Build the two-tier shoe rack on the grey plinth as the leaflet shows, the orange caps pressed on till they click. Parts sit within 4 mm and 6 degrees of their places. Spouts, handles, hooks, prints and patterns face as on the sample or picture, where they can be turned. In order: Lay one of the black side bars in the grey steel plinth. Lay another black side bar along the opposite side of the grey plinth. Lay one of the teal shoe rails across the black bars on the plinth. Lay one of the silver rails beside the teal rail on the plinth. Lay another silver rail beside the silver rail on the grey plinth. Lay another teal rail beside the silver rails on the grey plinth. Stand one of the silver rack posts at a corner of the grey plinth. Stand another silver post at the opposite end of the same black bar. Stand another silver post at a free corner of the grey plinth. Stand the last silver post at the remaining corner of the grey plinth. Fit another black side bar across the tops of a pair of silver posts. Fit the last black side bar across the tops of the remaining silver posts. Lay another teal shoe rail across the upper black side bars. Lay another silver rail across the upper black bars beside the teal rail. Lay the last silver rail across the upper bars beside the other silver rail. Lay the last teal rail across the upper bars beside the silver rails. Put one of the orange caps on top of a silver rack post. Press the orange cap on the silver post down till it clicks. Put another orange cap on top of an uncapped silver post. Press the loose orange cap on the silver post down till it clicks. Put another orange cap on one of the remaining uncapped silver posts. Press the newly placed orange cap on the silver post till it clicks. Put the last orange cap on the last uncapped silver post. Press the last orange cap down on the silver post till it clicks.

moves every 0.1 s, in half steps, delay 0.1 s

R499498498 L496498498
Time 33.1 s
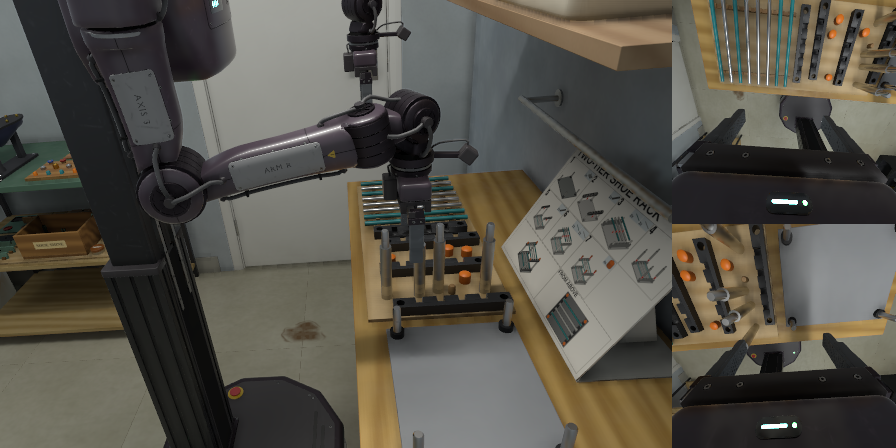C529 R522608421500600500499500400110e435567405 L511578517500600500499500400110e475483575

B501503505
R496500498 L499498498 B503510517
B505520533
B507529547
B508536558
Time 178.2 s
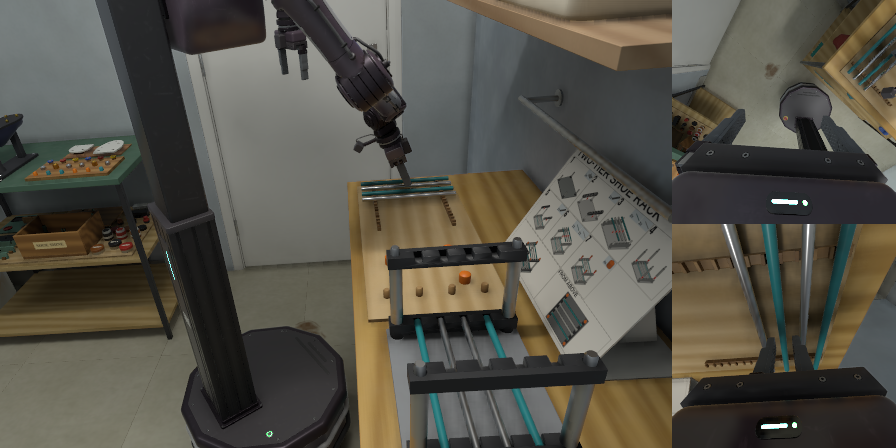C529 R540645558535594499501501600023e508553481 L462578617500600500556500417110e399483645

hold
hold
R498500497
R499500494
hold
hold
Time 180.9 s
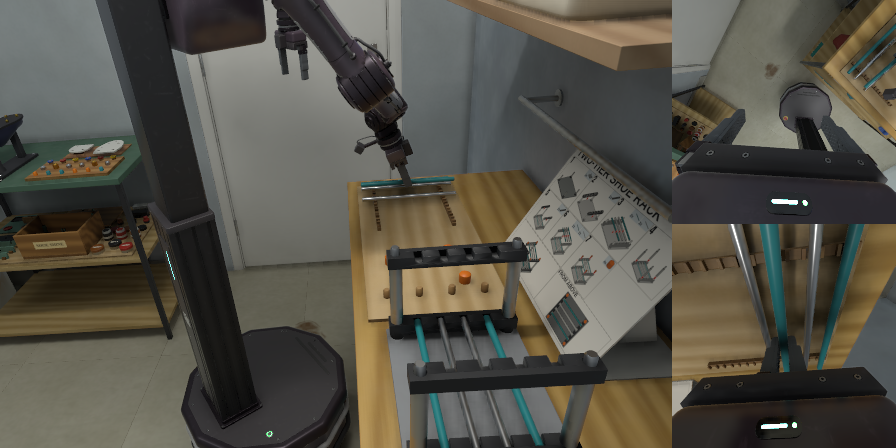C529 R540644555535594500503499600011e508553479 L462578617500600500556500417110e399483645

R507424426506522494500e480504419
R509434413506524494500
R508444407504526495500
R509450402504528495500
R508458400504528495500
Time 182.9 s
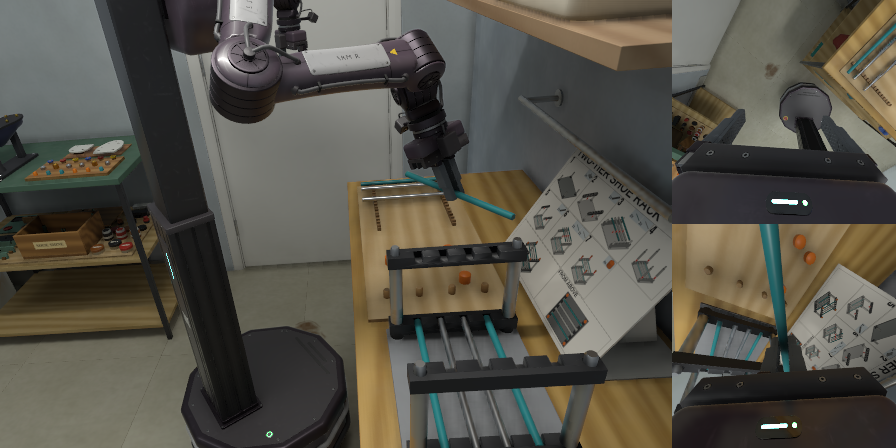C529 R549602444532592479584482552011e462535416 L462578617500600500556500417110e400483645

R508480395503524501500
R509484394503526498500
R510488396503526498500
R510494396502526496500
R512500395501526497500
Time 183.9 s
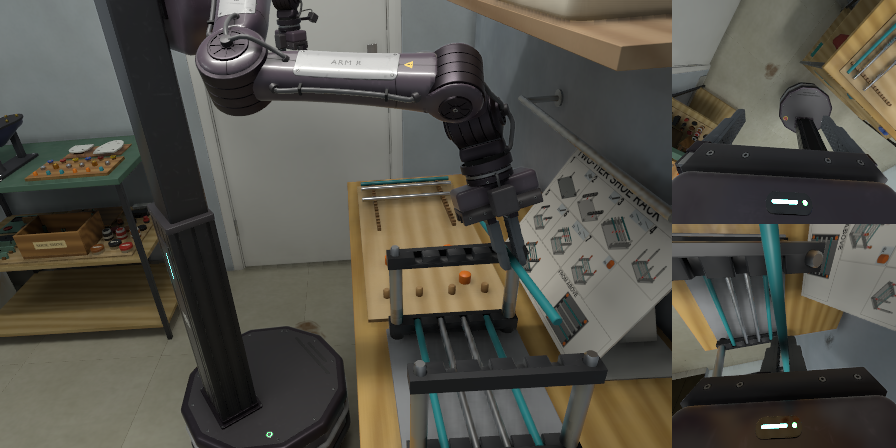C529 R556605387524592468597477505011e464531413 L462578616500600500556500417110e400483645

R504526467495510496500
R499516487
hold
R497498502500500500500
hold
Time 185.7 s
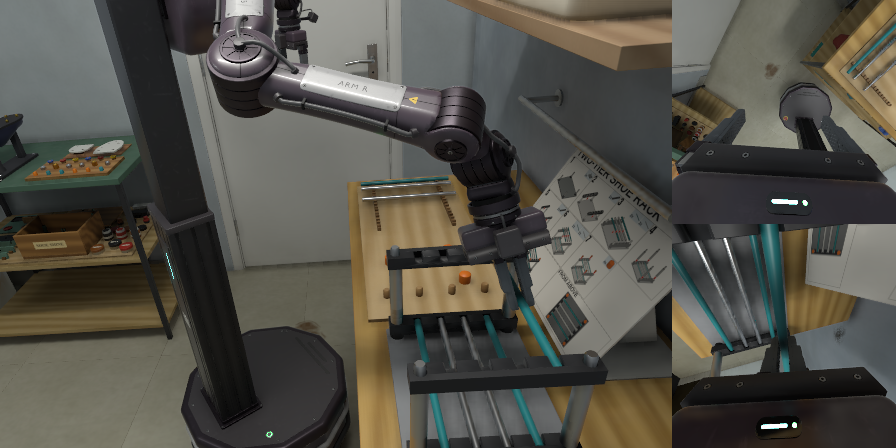C529 R557614382524591466597475501011e465532414 L462578616500600500556500417110e400483645

hold
hold
hold
R497498499
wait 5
R498496504
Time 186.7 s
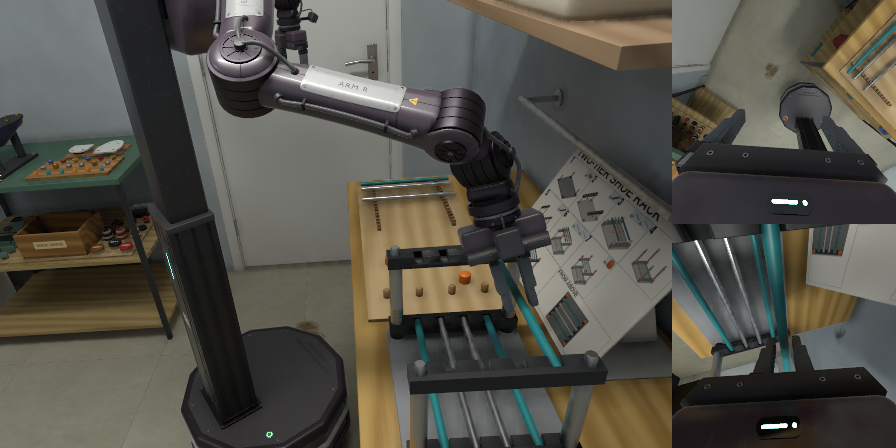C529 R557614382524591466597475501023e465532414 L462578616500600500556500417110e400483645

hold
hold
hold
R498480501
R497462507
R494454529
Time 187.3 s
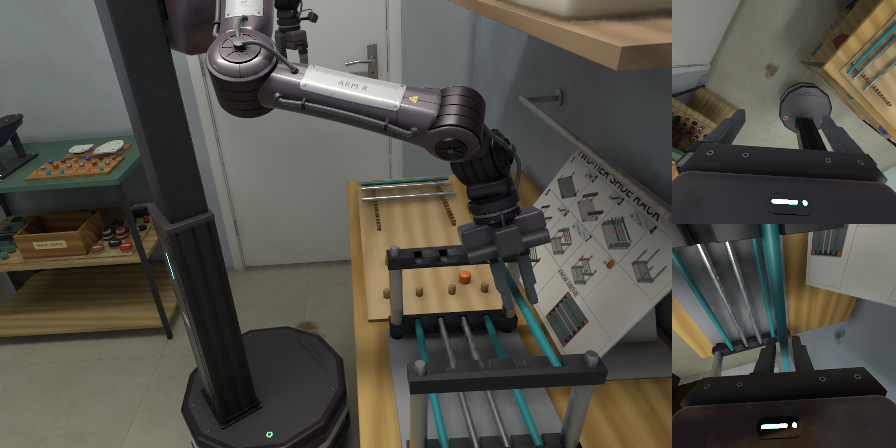C529 R557611383524591466597475501023e464532414 L462578616500600500556500417110e400483645

R490454557500502500500
R488468582502508499500
R487486599502514496500e494540529
R488496605503520493500
R488500605507524491500
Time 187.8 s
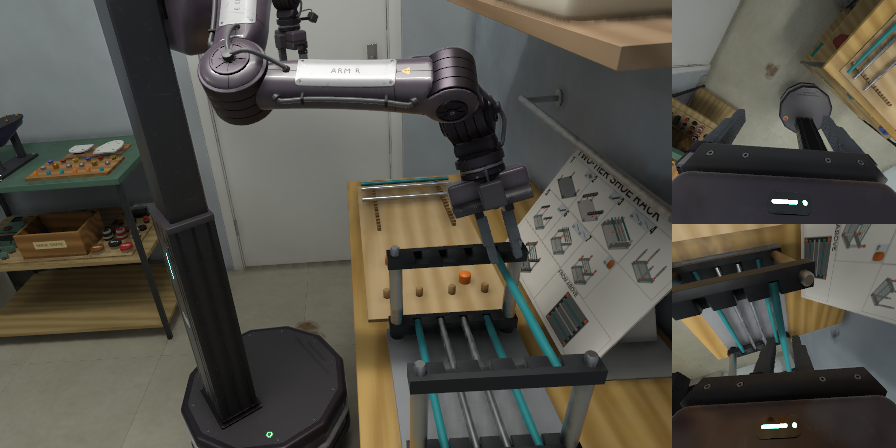C529 R554603403523591465596473493023e461540420 L462578617500600500556500417110e400483645

R488506605510526489500
R487512603513528487500
R487518599515528486500
R488522593517528485500
R490526589520526486500
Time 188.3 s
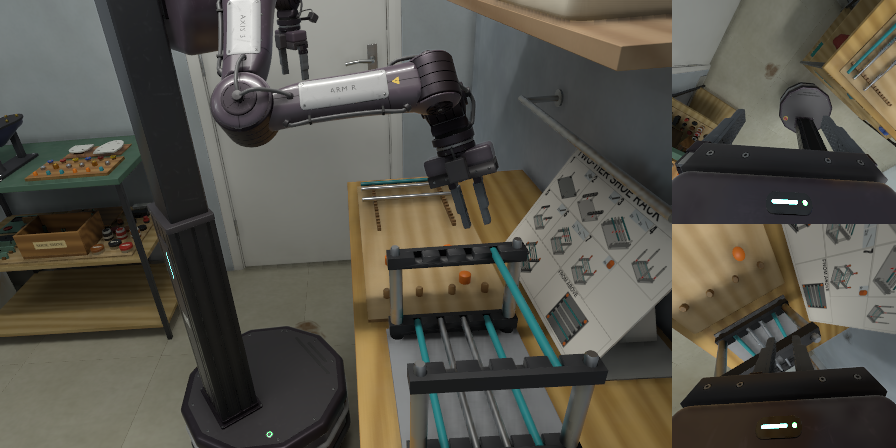C529 R552607432525592469587464465023e458551432 L462578617500600500556500417110e400483645

R492526584520526486500
R491526580522524487500
R490526578525524487500
R492524577525524487500
R491524575524522490500
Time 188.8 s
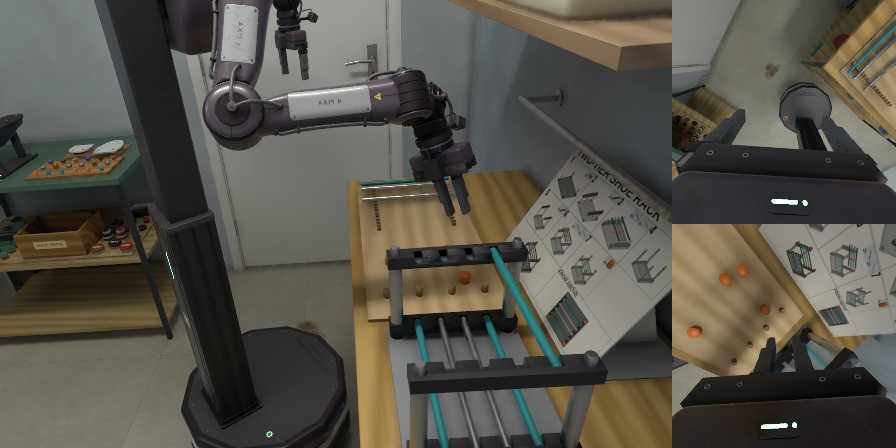C529 R550614453530593480572464440023e453553436 L462578617500600500556500417110e400483645

R489524576525522492500
R490524578525524492500
R490524578525524495500
R491524580526524496500
R491524582524526497500
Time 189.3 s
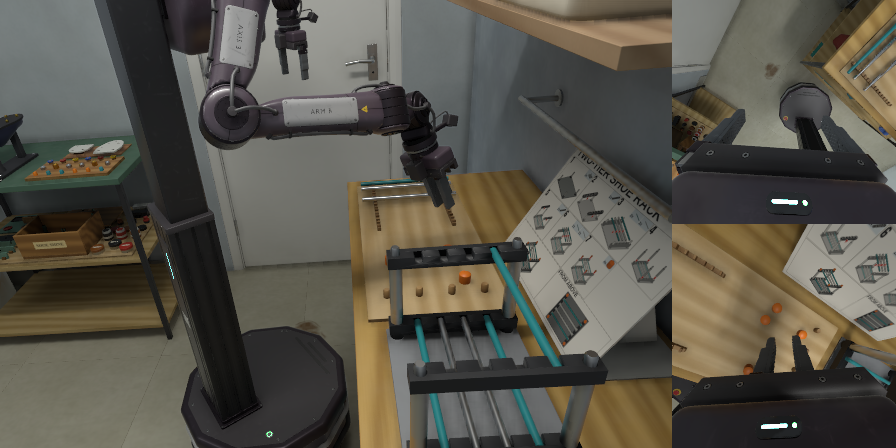C529 R547621477535594496551478417023e450555441 L462578617500600500556500417110e400483645

R490526585522528498500
R490528589521528499500
R488530593519530500500
R487532596515530502500
R487532599511528503500
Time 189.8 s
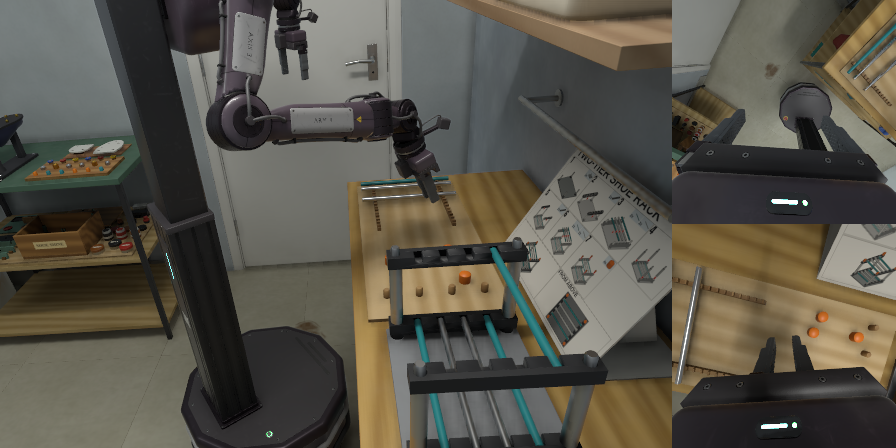C529 R545630502535593505525496403023e455560448 L462578617500600500556500417110e400483645

R488532598507526503500
R487532596504522502500
R487532596502518499500
R487532596500516500500
R488530593500510500500
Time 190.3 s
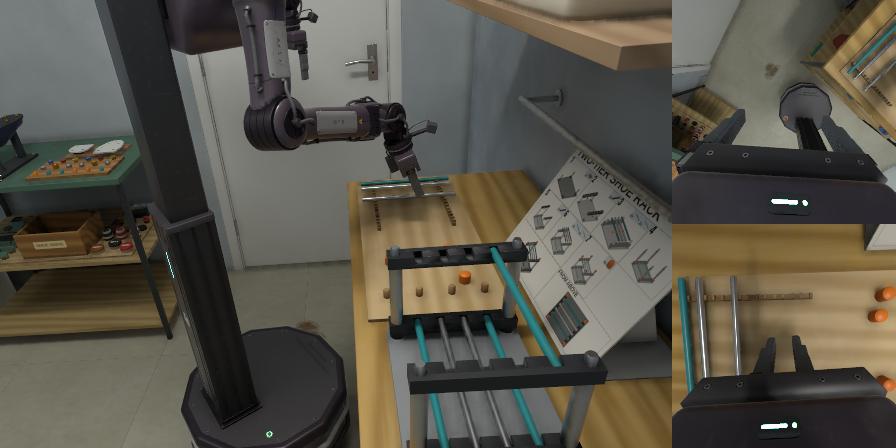C529 R542639530535594501503500400023e471565463 L462578617500600500556500417110e400483645

R488526589
R490520566
R492512542
R495506519
hold
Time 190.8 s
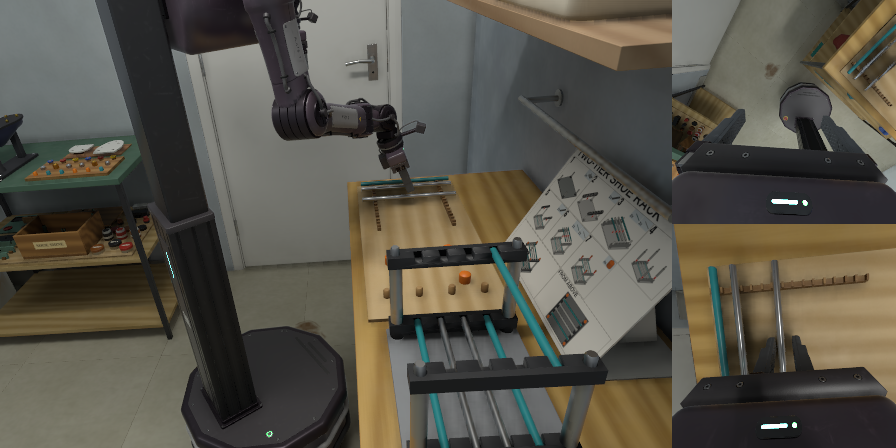C529 R539646549535594500500500400023e476566476 L462578617500600500556500417110e399483645

hold
hold
hold
hold
R501500497
R500500496
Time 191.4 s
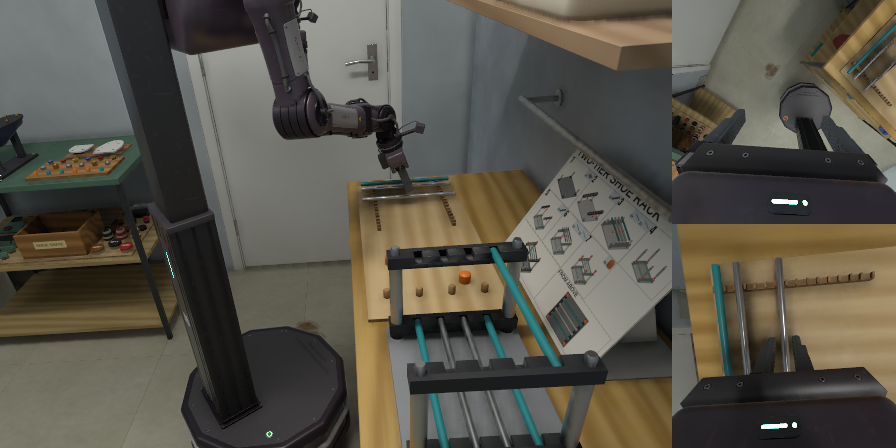C529 R540646549535594500500500400023e476566476 L462578617500600500556500417110e399483645

hold
hold
hold
R501516497500502500500
R501532497
R500536500
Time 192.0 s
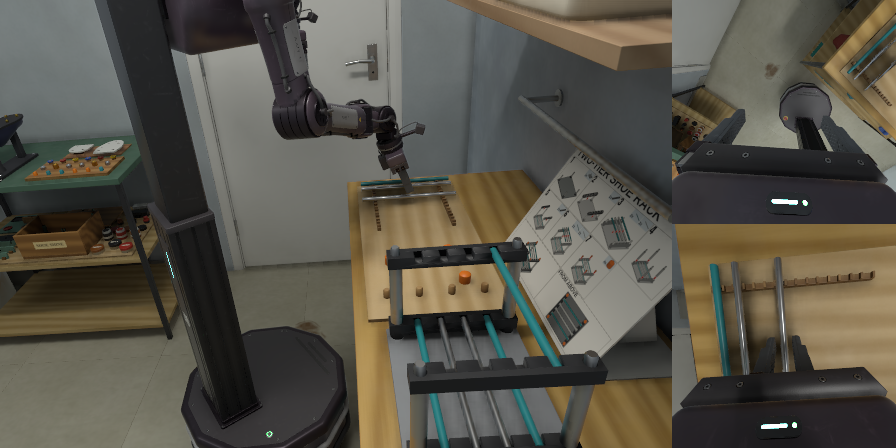C529 R540648549535594500499500400023e476566478 L462578617500600500556500417110e399483645

R499532498
R499518498
R499504498
hold
R498498497500500500484
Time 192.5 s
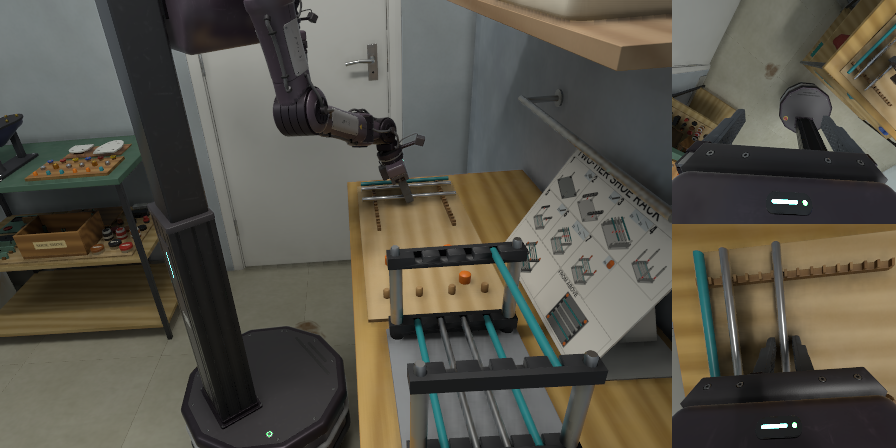C529 R540654549535594500499500400023e476566480 L462578617500600500556500417110e399483645

hold
hold
R501500497
hold
hold
hold
R501500497500500500504
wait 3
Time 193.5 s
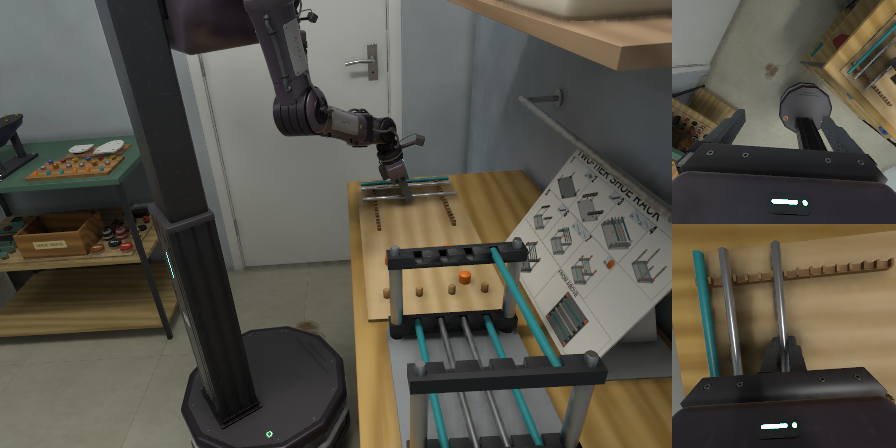C529 R540654549534594499499500400011e476566480 L462578617500600500556500417110e400483645

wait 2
R499482498
R499462491e506500478
R501448467
R501444439500502500500
R504446416500508500500
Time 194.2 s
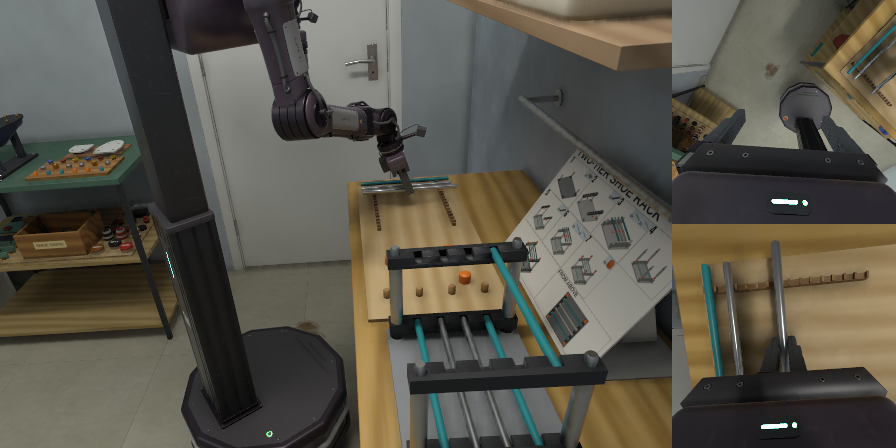C529 R540644542534594499499500400011e475566470 L462578617500600500556500417110e400483645

R505452402500514500500
R504456397500520500500
R504458397500524500500
R505458399499526498500
R505458399499528498500
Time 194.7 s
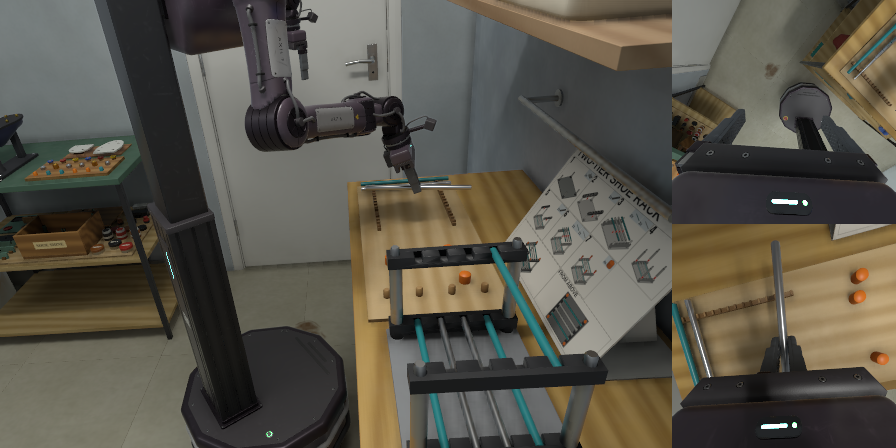C529 R541631515534594493480500402011e465562452 L462578617500600500556500417110e400483645

R505458395498532501500
R503458396500534500500
R504458400500536500500
R502460401498536501500
R503460403498536501500
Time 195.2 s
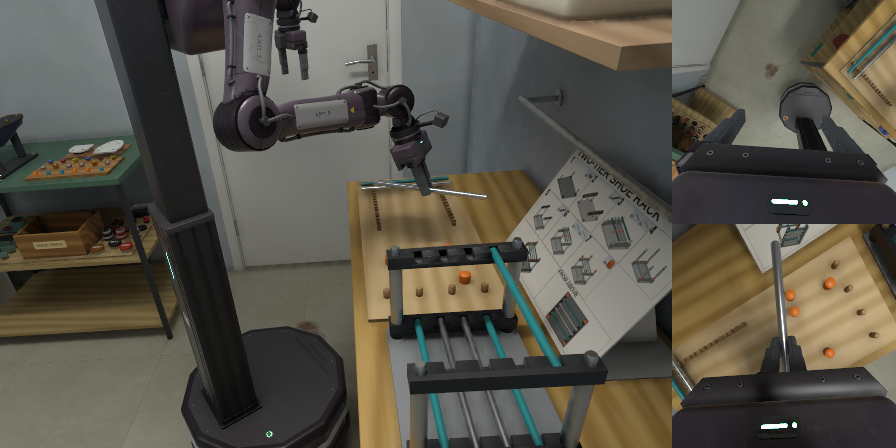C529 R542620489530594484452500412011e456559446 L462578617500600500556500417110e400483645

R503462407499536498500
R501462408499538498500
R501460408500536500500
R501462408500536500500
R500464407498536501500
